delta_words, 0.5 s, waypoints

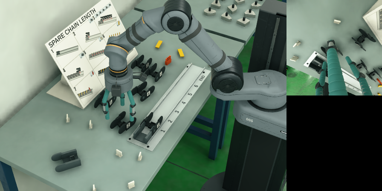R -89 1208 1246, 0 100 0, -81 0 59, 90. Base. Camera 1272, 0 67 74, 100 0 0

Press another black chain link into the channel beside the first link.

R down 36 tipleft 1
